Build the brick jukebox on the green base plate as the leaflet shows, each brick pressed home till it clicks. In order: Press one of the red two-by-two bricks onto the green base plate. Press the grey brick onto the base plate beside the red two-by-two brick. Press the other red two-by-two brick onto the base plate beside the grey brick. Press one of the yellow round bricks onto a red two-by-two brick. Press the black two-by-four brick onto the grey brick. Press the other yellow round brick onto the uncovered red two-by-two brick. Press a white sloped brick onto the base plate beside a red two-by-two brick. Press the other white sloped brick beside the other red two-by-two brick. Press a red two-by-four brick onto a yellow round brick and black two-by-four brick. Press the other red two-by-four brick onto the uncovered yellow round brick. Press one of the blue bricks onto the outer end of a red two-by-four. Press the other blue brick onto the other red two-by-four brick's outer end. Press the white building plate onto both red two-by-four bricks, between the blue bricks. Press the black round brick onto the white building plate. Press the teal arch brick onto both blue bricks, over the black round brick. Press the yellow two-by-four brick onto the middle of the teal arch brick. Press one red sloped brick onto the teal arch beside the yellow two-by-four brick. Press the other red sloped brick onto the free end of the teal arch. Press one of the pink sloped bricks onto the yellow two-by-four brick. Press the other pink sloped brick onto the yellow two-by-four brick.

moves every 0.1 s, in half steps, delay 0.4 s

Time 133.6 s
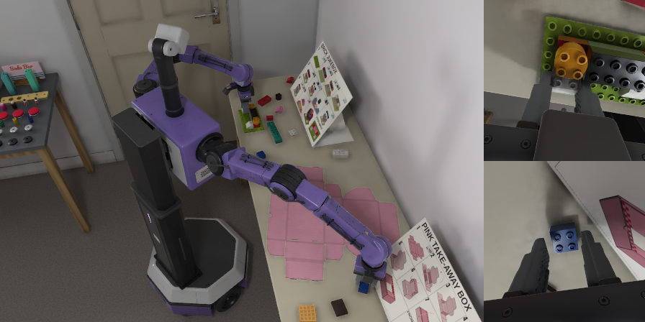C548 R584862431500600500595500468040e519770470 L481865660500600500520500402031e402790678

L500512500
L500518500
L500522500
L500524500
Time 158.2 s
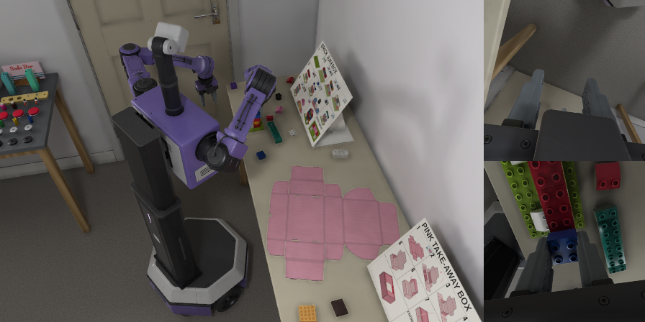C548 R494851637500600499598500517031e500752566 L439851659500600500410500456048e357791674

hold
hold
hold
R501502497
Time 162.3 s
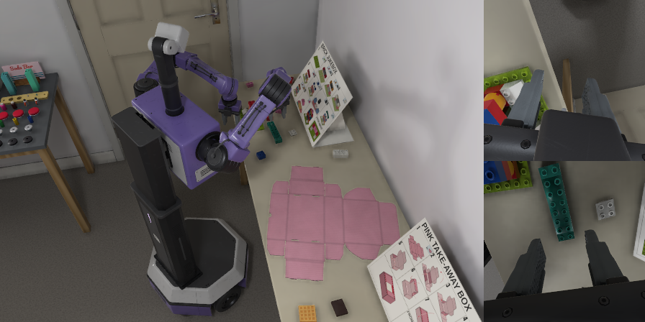C548 R522843616500600500597500526048e515745543 L470857622500600500407499537048e410796676

R616520408500492500500 L588516394499568498500e596534408
R616520408500492500500 L572512414499556498500e575528419
R609520413500494500500 L554510436499540498500e550522438
R589516428497494499500 L530506464499524498500
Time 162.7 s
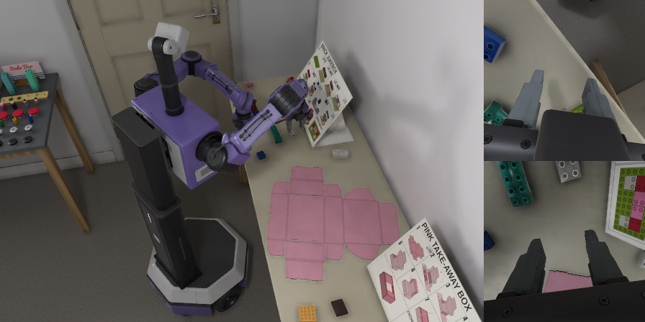C548 R541846601500600500595500530048e522747532 L485860604499600500429499571048e431802663

R563510448
R535506470 L505500496
hold
hold
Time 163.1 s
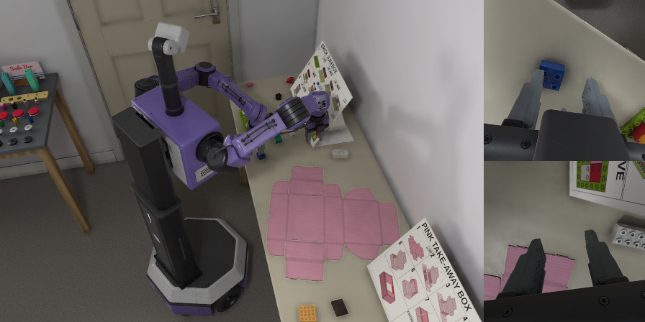C548 R560850586499600501594500534048e527751522 L497862590500600500454499589048e441805652

hold
hold
hold
hold
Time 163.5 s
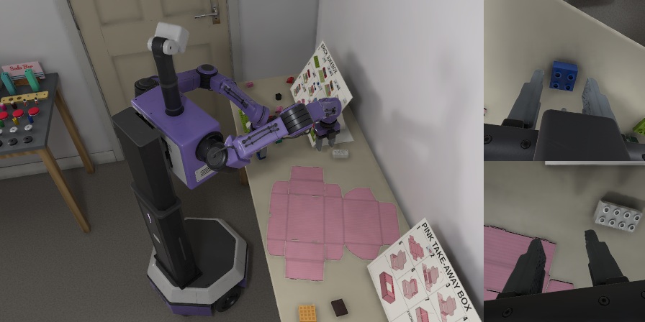C548 R566851581500600499594500535048e528753520 L498862589500600500457500590048e441806651

hold
L503506501
L505512502
L504520500
L502526499
L500530500
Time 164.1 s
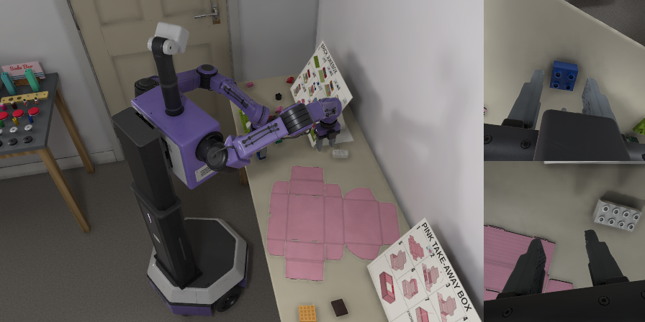C548 R566851581500600499594500535048e528753520 L498863589500600500457500590048e441806651

L500530500
L500524500
L500514500500502500460
L500506500500500500460
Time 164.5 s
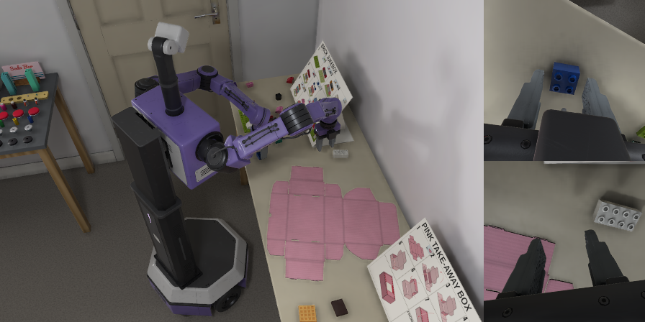C548 R566851581500600499594500535048e528753520 L498866589500600500457500590048e441808650

L500502500500500500464
hold
L500500500
L500486500e499498503
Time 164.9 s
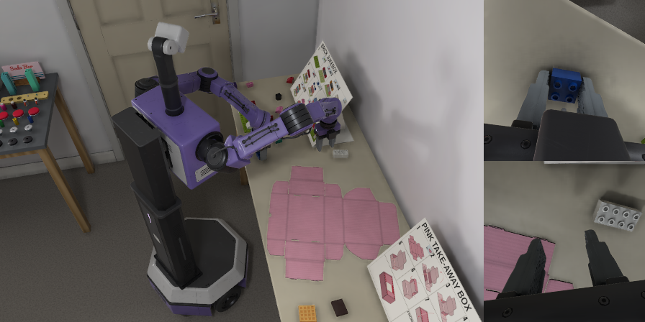C548 R566851581500600499594500535048e528753520 L498869589500600500457500590031e441809650

L498464501e500484506
L498428510500496500500e501464513
R500498500 L497400523500488500500e497442523
L492394553500472500500
L489406583500456500500
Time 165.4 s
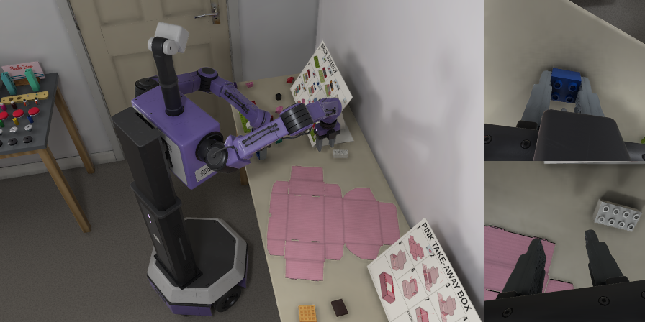C548 R566851581500600499594500535048e528753520 L498868589500600500457500590031e441808650

L484432613501442502500
L483456631499432503500e433458567
L481472642499426503500e422468567
L480482645500424500500e418476562
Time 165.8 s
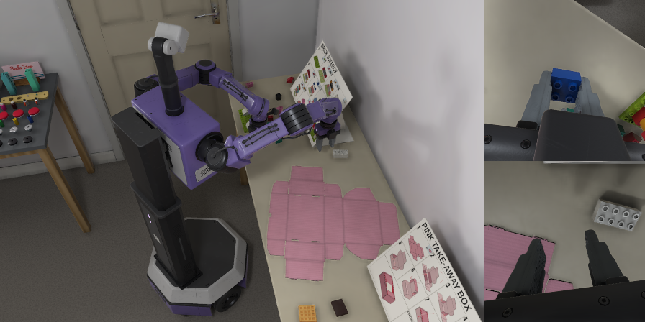C548 R566851581500600499594500535048e528753520 L497852596501600500446500584031e439798656

L481484647500424500500e421480555
L482486644501424502500e422482546
L482486644501424502500e429482538
L482488644503426501500e432480530
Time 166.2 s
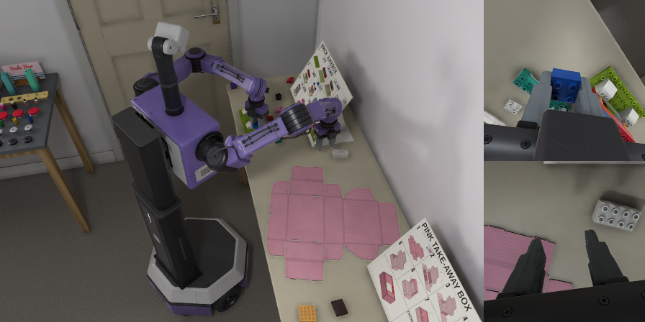C548 R566851581500600499594500535048e528753520 L495846618500600499417501556031e427792667

L481492642502428499500e439482525
L482500633500430500500e446492520
L486510601500446500500e462502514
L490524565501466502500
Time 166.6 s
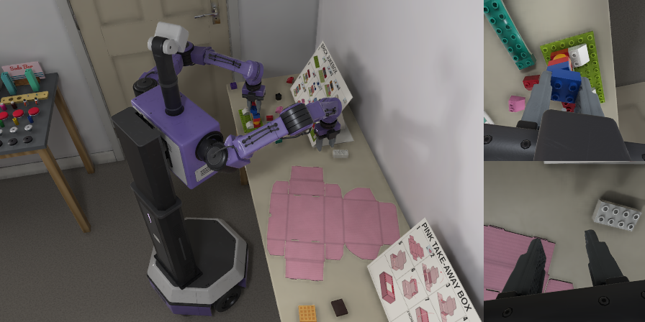C548 R566851581500600499594500535048e528752521 L492843642500600500401500516031e414789674

L495524530
L498514512502494499500
hold
L500500500
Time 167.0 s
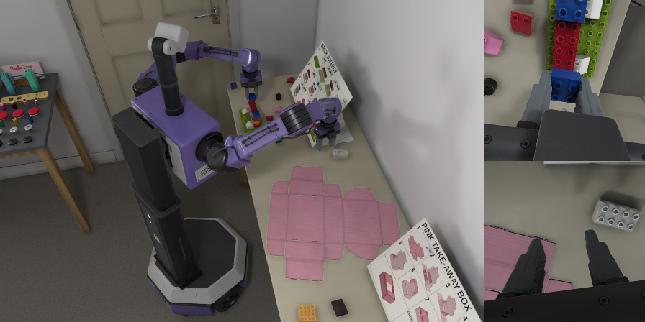C548 R566851581500600499594500535048e528753520 L489844660500600500401500483031e407788677

L500500500500500500500
hold
hold
hold
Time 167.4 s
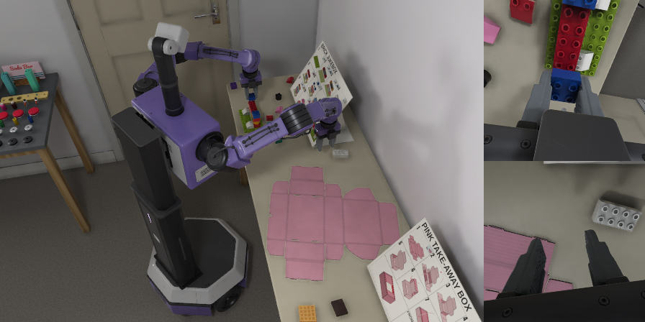C548 R566851581500600499594500535048e528753520 L489846661500600500402500481031e407789677

hold
L500506500
L502512499
L502522499
L502526499
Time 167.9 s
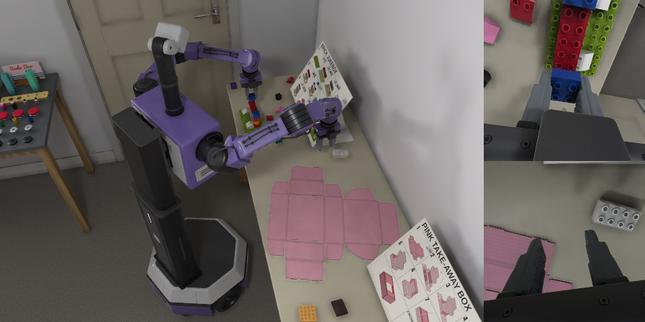C548 R566851581500600499594500535048e528753520 L489846661500600500402500481031e407789677

L500524500
L500520500
L500514500
L500510500
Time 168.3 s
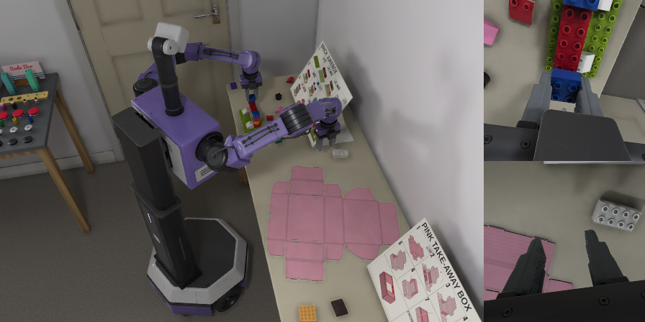C548 R566851581500600499594500535048e528753520 L490849661500600500402500481031e407790677

L500508500
L500508500
L500512500
L500516500
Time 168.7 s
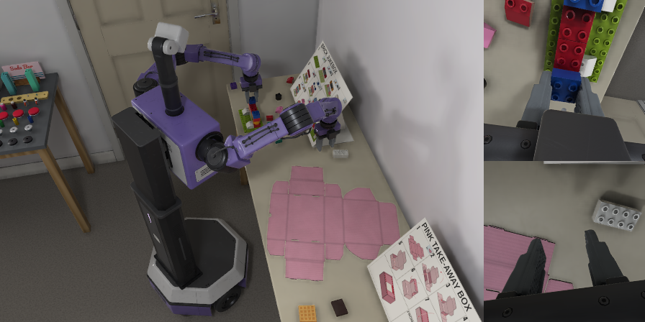C548 R566851581500600499594500535048e528753520 L490852661500600500402500481031e407791677

L500520500
L500522500
L500522500
L500524500
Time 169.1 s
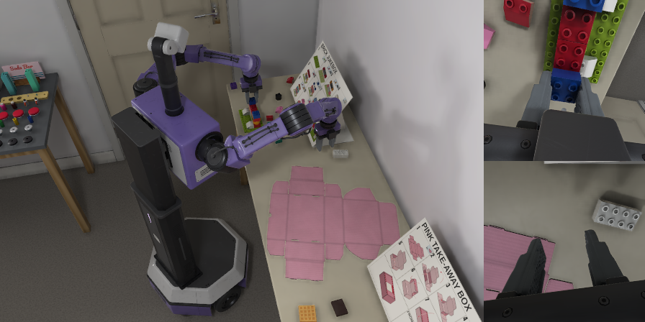C548 R566850581500600499594500535048e528753520 L490853661500600500402500481031e407792677

hold
hold
hold
R494506516 L500512500e500510500
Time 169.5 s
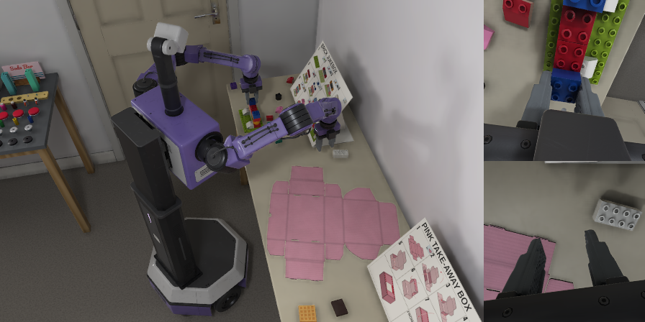C548 R566850581500600499594500535048e528753520 L490853661500600500402501481031e407792677

R483510531 L498504501e500508500
R462518559 L500500500
R444522584 L500500500500500500517
R428526602
R421528611
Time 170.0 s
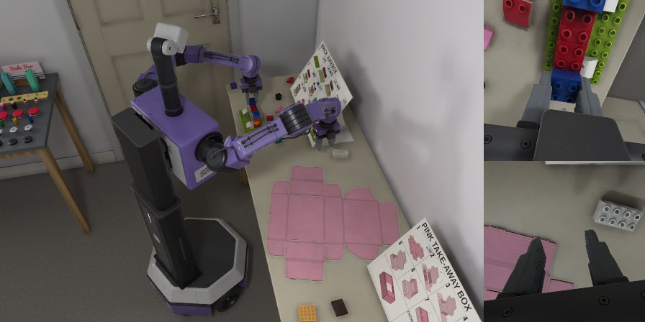C548 R565851583500600499593500535048e528753522 L490853661500600500402501481031e407793677

R417530613e480520593
R417532613e475524595
R419530612e469528593
R421528607e468532585 L498498501
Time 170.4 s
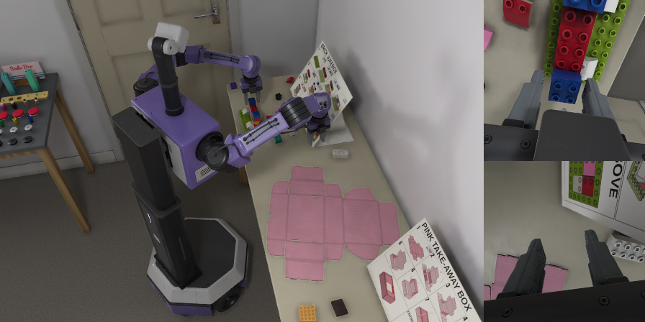C548 R555855598500600499594500535048e527755533 L490854661500600500402500481048e407793677

R437524587e471530571 L500484500
R453518563 L498466496
R474510537 L496434484
L490408472
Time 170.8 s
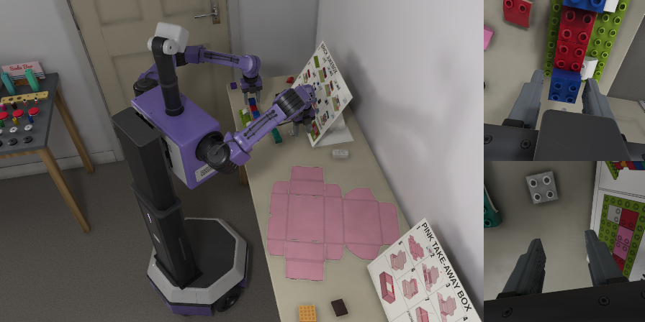C548 R541860616500600499594500535048e522759549 L490853661500600501402500481048e407793677

L486390456e495440498
L484390446e500444496
L484410450
L488434462
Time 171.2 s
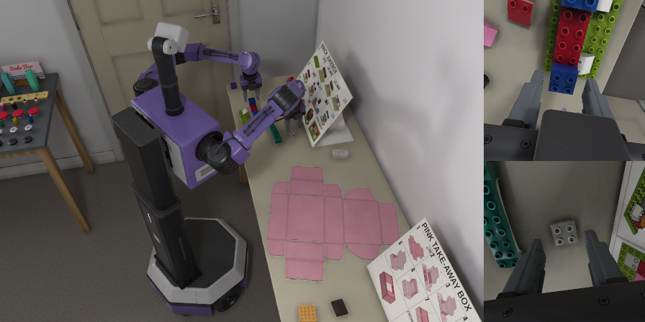C548 R535862624500600499594500535048e519762556 L489845660501600500402501481048e407788677

L492464475499500503500
hold
R500500500
hold
